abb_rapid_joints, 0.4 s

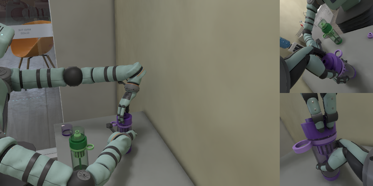R joints 67 42 -64 89 -108 24 -128, 573 28 878, -19 81 -55, 97 23 0, 51, tips 14 9 104, 18 71 105, 4 74 105. L joints 97 20 -50 34 153 -129 -45, 579 20 979, 0 -1 -100, 64 77 -1, 58, tips 17 -5 105, 17 -76 105, 3 -75 105. Torso joints 197. Base. Camera 302 -1028 1606, 28 86 -43, 95 -31 1
T_ROB_R: MoveAbsJ [66.9,42.5,-63.6,88.6,-108.0,24.1,-128.3], vmax, fine, tool0;
T_ROB_R: g_MoveTo 50.7;
T_ROB_R: Set_thumb [13.8,9.4,104.0];
T_ROB_R: Set_index [18.0,71.1,104.9];
T_ROB_R: Set_middle [3.7,74.1,104.9];
T_ROB_L: MoveAbsJ [96.9,19.9,-50.3,33.6,153.3,-128.8,-45.1], vmax, fine, tool0;
T_ROB_L: g_MoveTo 58.1;
T_ROB_L: Set_thumb [17.1,-5.2,104.5];
T_ROB_L: Set_index [17.1,-76.3,105.3];
T_ROB_L: Set_middle [2.9,-75.4,105.0];
Set_torso [197.2];
Set_base [0.0,0.0,0.0];

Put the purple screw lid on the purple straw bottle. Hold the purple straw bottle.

T_ROB_R: MoveAbsJ [66.7,42.3,-63.7,88.5,-107.8,23.9,-128.8], vmax, fine, tool0;
T_ROB_R: g_MoveTo 35.8;
T_ROB_R: Set_thumb [16.8,58.3,83.1];
T_ROB_R: Set_index [16.7,38.2,96.7];
T_ROB_R: Set_middle [4.1,54.7,101.1];
T_ROB_L: MoveAbsJ [98.8,16.8,-50.3,26.9,155.0,-134.0,-48.2], vmax, fine, tool0;
T_ROB_L: g_MoveTo 43.1;
T_ROB_L: Set_thumb [16.6,-53.0,88.5];
T_ROB_L: Set_index [16.6,-42.6,99.5];
T_ROB_L: Set_middle [4.0,-57.9,102.1];
Set_base [0.2,-0.1,0.0];
